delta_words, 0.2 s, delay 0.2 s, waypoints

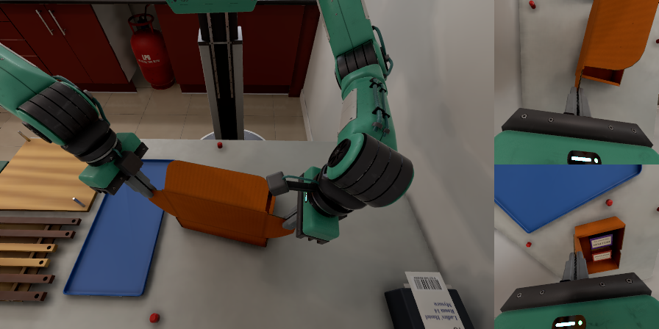R -213 425 238, 30 95 -9, 30 0 95, 2. L 82 426 168, -30 95 6, 16 -1 99, 2. Base. Camera 619, 0 81 58, 100 0 0

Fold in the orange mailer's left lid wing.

R right 13 down 2 away 26 tipnear 3 cw 25 close 2 L down 1 away 28 tipnear 3 ccw 25 tipleft 1 close 2 B500500500
